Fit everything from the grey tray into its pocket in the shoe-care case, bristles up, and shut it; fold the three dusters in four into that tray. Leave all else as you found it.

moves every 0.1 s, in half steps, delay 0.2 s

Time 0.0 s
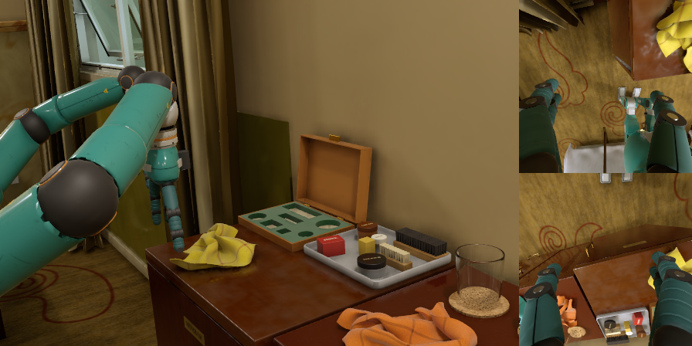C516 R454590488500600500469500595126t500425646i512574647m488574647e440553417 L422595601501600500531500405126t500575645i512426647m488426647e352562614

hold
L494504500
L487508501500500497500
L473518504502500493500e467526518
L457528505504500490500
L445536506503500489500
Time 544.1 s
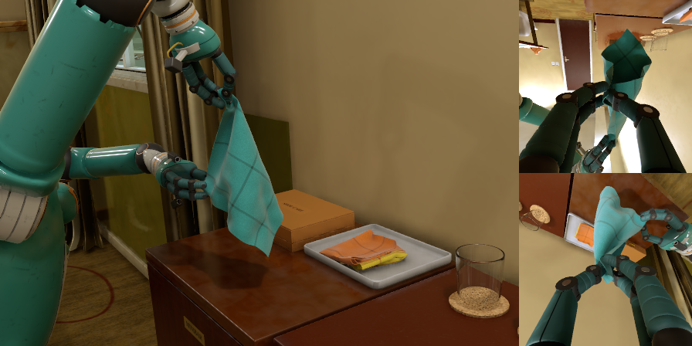C516 R480539511535587534414515550000t500496646i512505647m488503647e459494417 L465585527556511418583497556000t500508646i512496647m488496648e368587613

R507504485505520520500 L500490497507500504500
R507504485505520520500 L500488497507500504500
R507504482505518517500 L500490497507502504500
R507504482505520517500 L501490499507502504500
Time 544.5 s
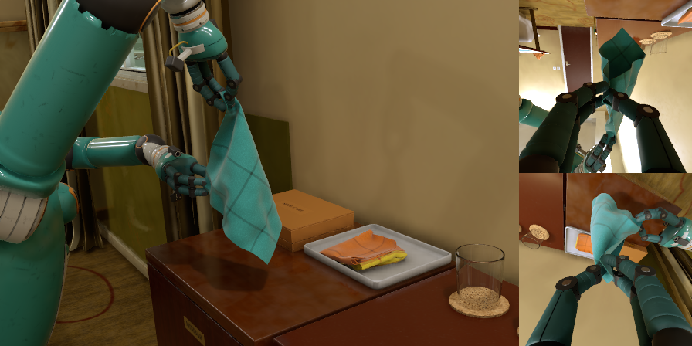C516 R482539508528590533420503560000t500496646i512505647m488503647e460495415 L465583526555516418583496556000t500508646i512496647m488496648e370580615

R509504483505520520500 L503490497506502503500
R507504485505518520500 L501488499506502503500
R507504482505518520500 L500490497507500504500
R507504482505520520500 L500490497507500504500
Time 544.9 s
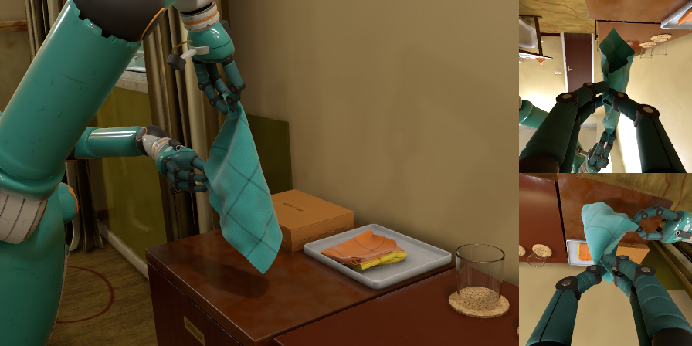C516 R483540504520592533430490570000t500496646i512505647m488503647e461497412 L465581526554522419584496554000t500508646i512496647m488496648e372575616

R507504482505520520500 L501490496507502504500
R507506485504520518500 L503490497506502506500
R507506485505518517500 L501488499506500506500e511468503
R507504482507518519500 L500488497507500504500e508468503
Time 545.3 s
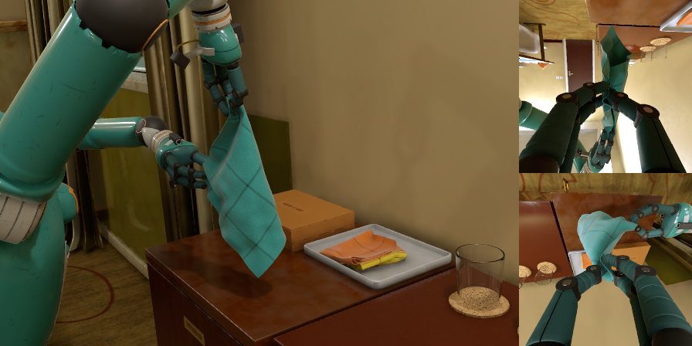C516 R485541500510593535445476580000t500497646i512505647m488503647e463500408 L465578525552528419584496553000t500508646i512497647m488496648e374569617

R507504482505520520500 L500490497507502504500e510474502
R507504482504520518500 L501490496506502503500e510476499
R507506485504520518500 L501492499507502504500e510478499
R507504485507518519500 L501488499507500504500
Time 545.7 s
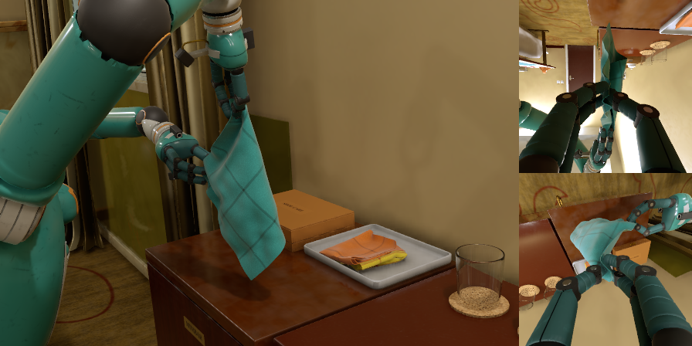C516 R486543496503593537461467586000t500497646i512506647m488503647e464503405 L465576524551534421585497553000t500508646i512497647m488496648e377563617

R506508483505518520500 L501490496507500504500
R505506485505520520500 L503488494507500504500
R505506485505520520500 L503490494507500504500
R505508485505518517500 L503492494507500504500
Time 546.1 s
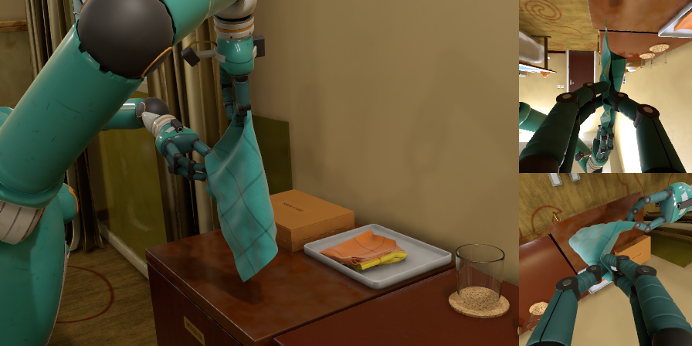C516 R487544493495591541478459589000t500497646i512506647m488503647e464506401 L466574524549539422585496552000t500508646i512497647m488496648e379558617

R503508486505518517500 L503490494507500504500
R503508486505520520500 L503492494507500504500
R503508486505520520500 L502492493507500504500
R503508486505520520500 L502490493507500504500
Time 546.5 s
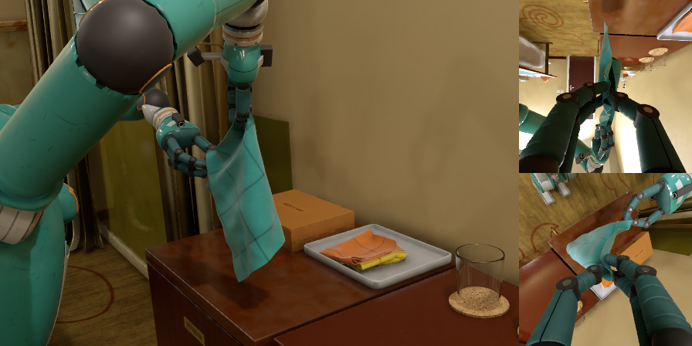C516 R488545490489588546497453588000t500497645i512506647m488503647e465509397 L466572523548545425585497552000t500508646i512497647m488496648e381553616

R503506486505518520500 L502490493507500504500
R503506486505518520500 L503490494507500504500
R503508486505518517500 L503492494507500504500
R503508486505520517500 L503492494507500504500
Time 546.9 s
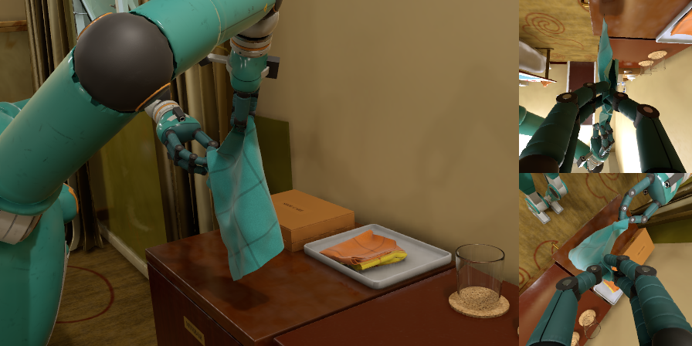C516 R489547487483584551517451586000t500497645i512506647m488503647e465513393 L467571521547550427585497552000t500508646i512497647m488496648e384549615

R503506486505520520500 L503490494508500506500
R503508486505518520500 L503490494508500506500
R503508486505518520500 L502490493507500504500
R503508486505520520500 L502490493508500503500
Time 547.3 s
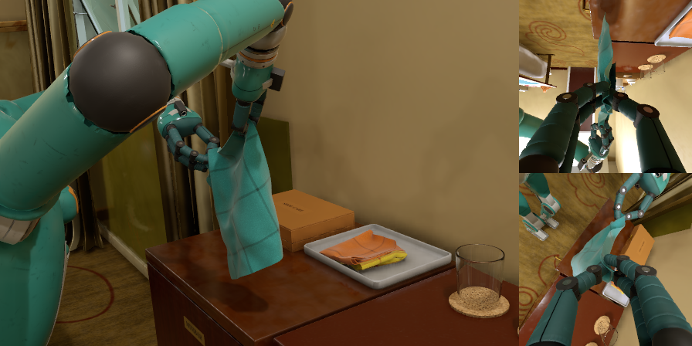C516 R489548485480580557534451581000t500497645i512506647m488502647e464517388 L467569520545555430585497552000t500508646i512497647m488496648e387546613

R503508486507520519500 L503490494507500504500
R503508486505518517500 L503492494507500504500
R502508484504518518500 L504492493507500504500
R503506486505520520500 L503492492507500504500
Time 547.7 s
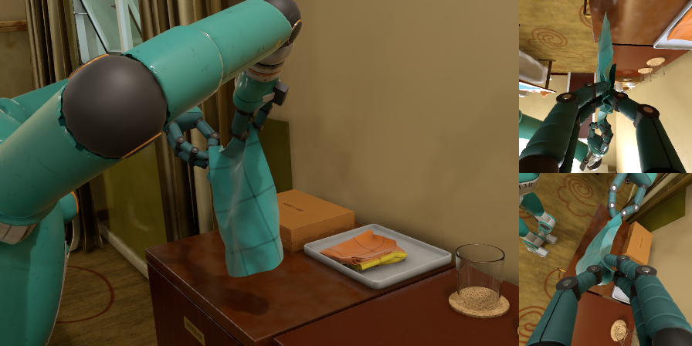C516 R490550481478574564554455571000t500498645i512506647m488502647e463522383 L468567519543561433585497552000t500508646i512497647m488496648e390542611

R503508486505520520500 L502492493507500504500
R503508486505518520500 L504490493507498504500e513474488
R503508486504518518500 L504490493508498506500
R503508486507520519500 L504492493508500506500
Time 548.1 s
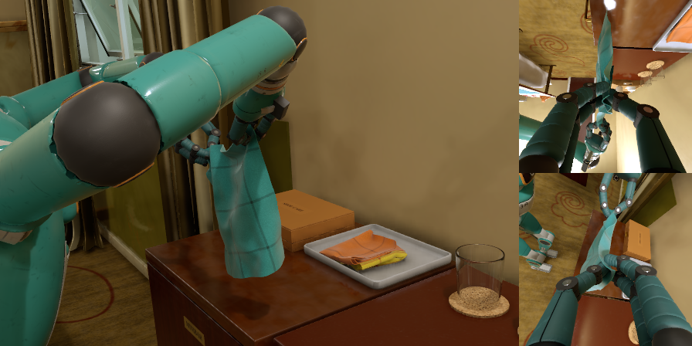C516 R490551478477568570569461561000t500498645i512506647m488502647e462528378 L468565518541566437585497552000t500508646i512497646m488496648e393538609

R502508487507520519500 L506492492508500503500
R502510484505520520500 L506492492508500503500
R502508487504518518500 L503492492508500506500
R502508487504518518500 L504492493508500506500
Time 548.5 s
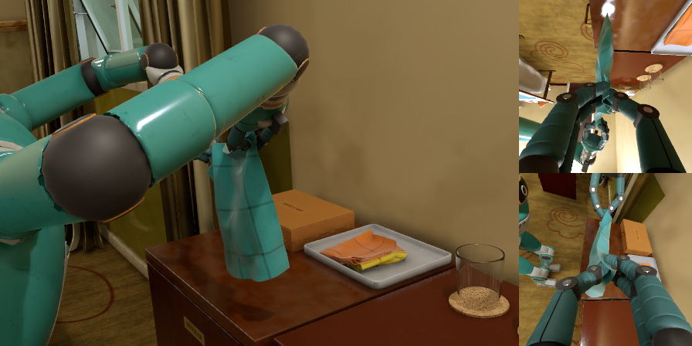C516 R491553476478562576582469548000t500498645i512506647m488502647e460534374 L469564516539571441585496552000t500508646i512497646m488496648e397534606

R502508487505518520500 L506492492507500504500
R502508484507520519500e481524480 L504492490507500504500
R503508486507520519500 L504492493507500504500
R500510486505520520500 L503492492508500506500
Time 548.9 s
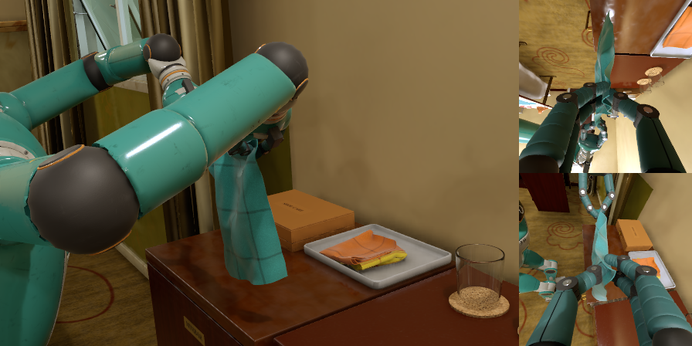C516 R491554473480557580590479537000t500498645i512506647m488502647e458540370 L470562515536575445585497552000t500508646i512497646m488496648e400530603

R502508487505518520500 L506492492508498506500
R502508487505518517500 L506492492508500503500
R502506490504516516500 L504492493506500503500
R500506492504512513500 L501494496506500503500
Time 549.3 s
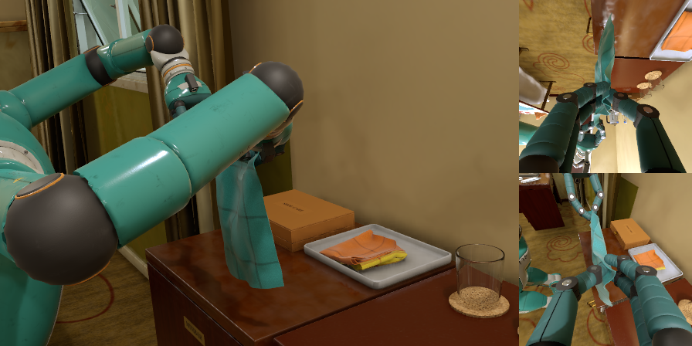C516 R492556470485551585597491523000t500498645i512506647m488502647e453545366 L471561513534580450585497552000t500508646i512497646m488496648e404527599

R500502494503508509500 L503496497
hold
R500500500 L500500500
hold
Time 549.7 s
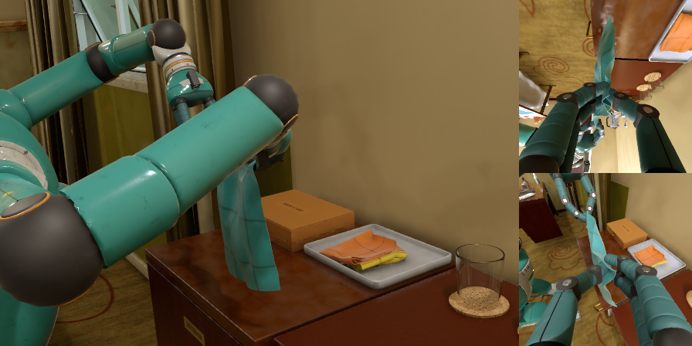C516 R492557468489547588599500513000t500498645i512506647m488502647e450548364 L472559512532582453585496552000t500508646i512497646m488496648e406525596

hold
hold
hold
hold
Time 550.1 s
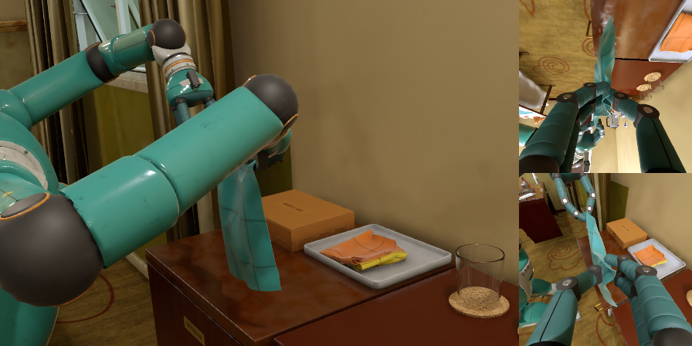C516 R492557468489547587599500513000t500498645i512506647m488502647e450549364 L472559512532582453585496552000t500508646i512497646m488496648e406525596

Re504516501
Re511536503 Le499496499
Re515546505
Re515544510
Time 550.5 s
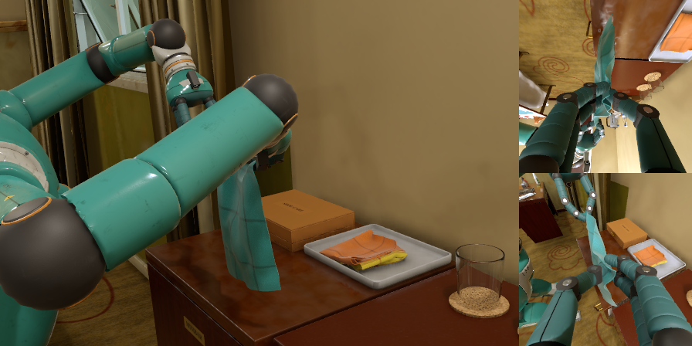C516 R492558468489547587599500513000t500498645i512506647m488502647e451549364 L472560512532582453585497552000t500508646i512497646m488496648e406525596

Re517548512
Re520552514
Re519550517
Re521554522
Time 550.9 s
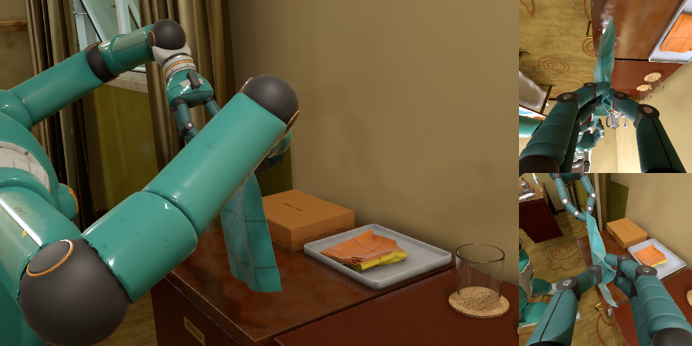C516 R492557468489547588599500513000t500498645i512506647m488502647e454560365 L472559512532582453585496552000t500508646i512497646m488496648e406525596

Re521552524 L501496499500500500500
Re524556530 L500504500
Re525556534
Re525554540
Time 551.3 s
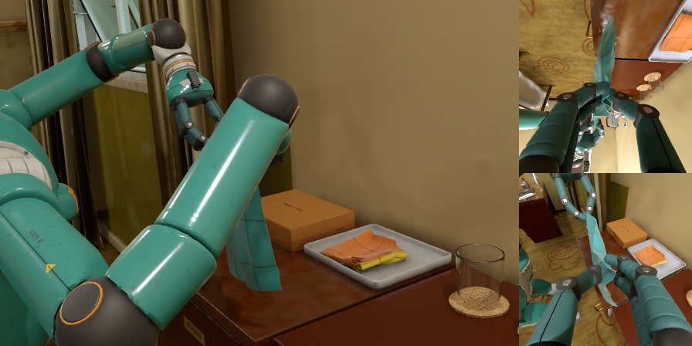C516 R492557468489547588599500513000t500498645i512506647m488502647e458571370 L472559512532582453585496552000t500508646i512497646m488496648e406524596

Re518538530
hold
hold
hold
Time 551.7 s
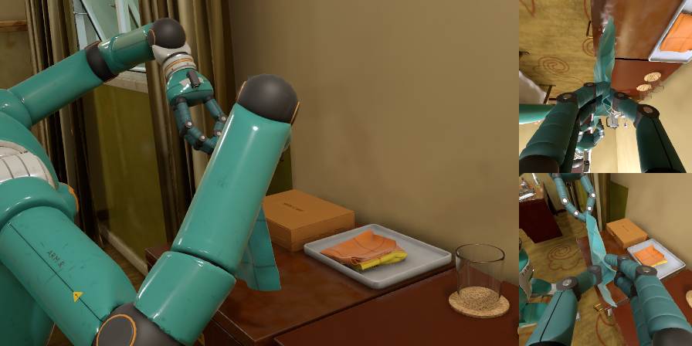C516 R492557468489547588599500513000t500498645i512506647m488502647e463582377 L472559512532582453585497552000t500508646i512497646m488496648e406524596

hold
hold
R496502507500498500500 L496500507
R491502514 L491500514501500501500
R485502528500496500500 L484502527506500503500
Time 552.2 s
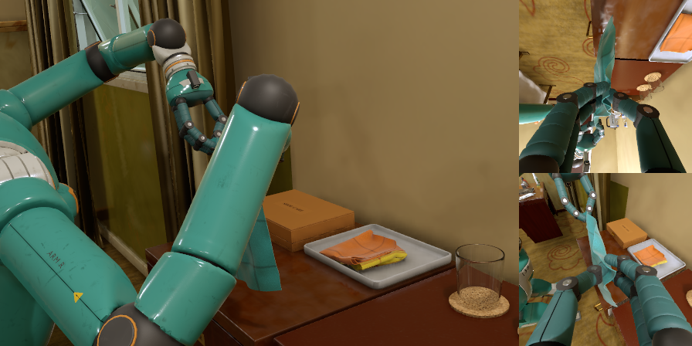C516 R492557468489547588599500513000t500498645i512506647m488502647e463582377 L472559512532582453585497552000t500508646i512497646m488496648e406524596

R479502539501494501500 L477502536507500504500
R475504546501492501500 L471502545507500504500
R474506548503492500500 L471502548507500504500e467494523
R474506548503492500500 L469504549507500507500e466492522
